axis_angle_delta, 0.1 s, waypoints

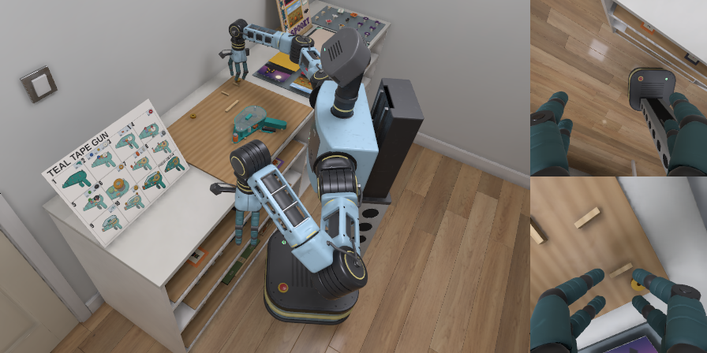R 419 -631 67, 1 6 -100, 49 -87 -5, 31, tips 19 -24 131, 19 24 131, -19 24 131, -19 -24 131. L 302 329 274, 0 0 -100, 0 -100 0, 112, tips 19 66 131, 19 -66 131, -19 -66 131, -19 66 131. Base. Camera 278 882 1064, -1 -66 -75, -100 -5 6

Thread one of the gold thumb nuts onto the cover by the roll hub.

right position: -0.9 -3.3 0.7; rotation: -0.71 0.12 -0.70 3.9; gripper: 3.0; thumb: 0.0 0.0 0.0; index: 0.0 0.0 0.0; middle: 0.0 0.0 0.0; ring: 0.0 0.0 0.0
left position: 0.0 0.0 0.0
base: 0.0 0.1 0.0
